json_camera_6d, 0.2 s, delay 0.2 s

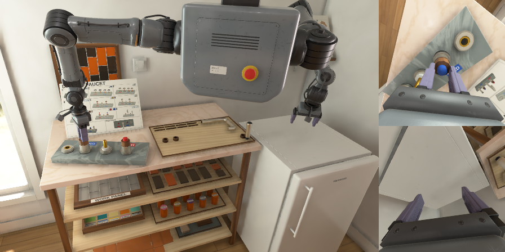R 570 -23 1293, 7 56 83, -97 -15 18, 94. L -504 51 1225, -4 88 48, -61 -40 68, 35. Base. Camera 766, 4 -88 -48
{"right": {"position": [0.570, -0.023, 1.293], "rotation": [-0.225, 0.815, -0.533, -0.972, -0.149, 0.183], "gripper": 0.094}, "left": {"position": [-0.504, 0.051, 1.225], "rotation": [-0.789, 0.264, -0.555, -0.613, -0.401, 0.681], "gripper": 0.035}, "base": [0.000, 0.000, 0.000]}

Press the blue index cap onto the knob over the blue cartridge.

{"right": {"position": [0.570, -0.023, 1.293], "rotation": [-0.225, 0.815, -0.533, -0.972, -0.149, 0.183], "gripper": 0.094}, "left": {"position": [-0.493, 0.022, 1.213], "rotation": [-0.797, 0.259, -0.546, -0.603, -0.404, 0.688], "gripper": 0.045}, "base": [0.000, 0.000, 0.000]}
